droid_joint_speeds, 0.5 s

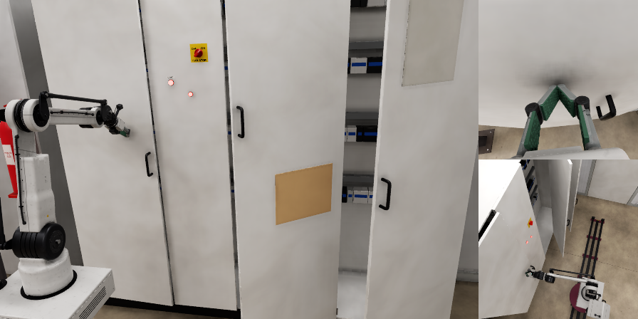R joints -4 11 103 -7 39 9, 809 31 1214, 78 -2 -62, -3 -100 0, 0. Torso joints 249. Base. Camera -1000 -967 1695, 93 20 -31, 20 -98 -4

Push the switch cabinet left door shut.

[0.03, 0.12, -0.03, 0.08, 0.00, -0.11, 1.00, 0.000, 0.000, 0.000, 0.000]
